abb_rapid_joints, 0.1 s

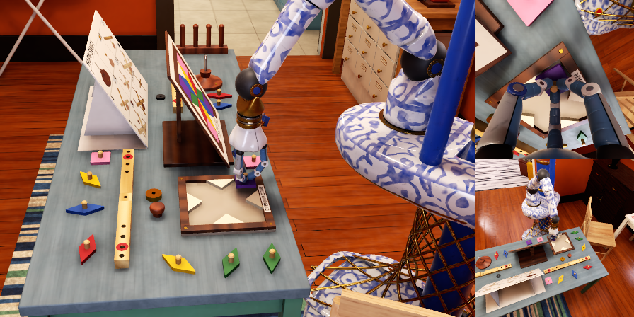R joints -55 41 1 107 -3 32 -102, 304 359 46, 1 -1 -100, -94 33 -1, 7, tips 0 -12 146, 10 6 144, -10 6 145. Torso joints 518. Base. Camera -387 1296 834, 51 -67 -54, -78 -63 4
MoveAbsJ [-55.1,41.3,1.4,107.3,-2.7,32.3,-102.4], vmax, fine, tool0;
g_MoveTo 7.4;
Set_thumb [0.0,-12.4,145.6];
Set_index [9.7,5.7,144.3];
Set_middle [-9.6,6.3,145.0];
Set_torso [517.7];
Set_base [0.0,0.0,0.0];

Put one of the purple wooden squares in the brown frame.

MoveAbsJ [-54.5,41.7,2.2,107.4,-3.5,31.9,-104.2], vmax, fine, tool0;
g_MoveTo 0.0;
Set_thumb [0.0,-6.3,142.3];
Set_index [3.5,1.8,140.8];
Set_middle [-3.5,1.2,141.1];
